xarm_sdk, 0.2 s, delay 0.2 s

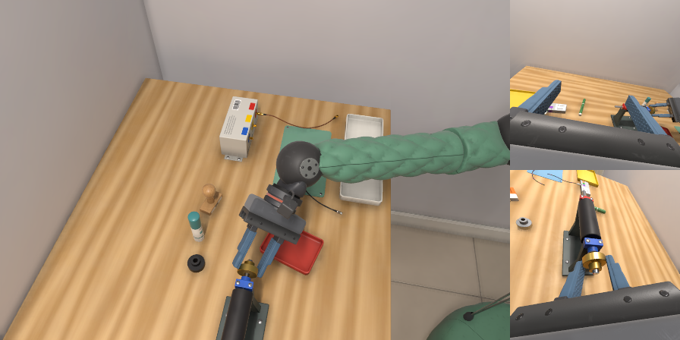R 858 -69 126, 44 72 -53, 85 -16 50, 37. L 758 340 322, 93 -32 -17, -32 -95 3, 110. Camera 835 228 823, 2 -60 -80, -100 -1 -1
right.set_servo_cartesian([857.5, -68.6, 126.3, 137.0, -43.0, 112.1])
right.set_gripper_position(288)
left.set_servo_cartesian([757.9, 339.7, 321.9, 169.8, -80.0, -8.8])
left.set_gripper_position(850)

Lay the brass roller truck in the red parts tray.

right.set_servo_cartesian([850.7, -107.3, 126.3, 137.1, -43.0, 112.2])
right.set_gripper_position(2)
left.set_servo_cartesian([757.5, 338.9, 322.3, 170.4, -80.0, -9.3])
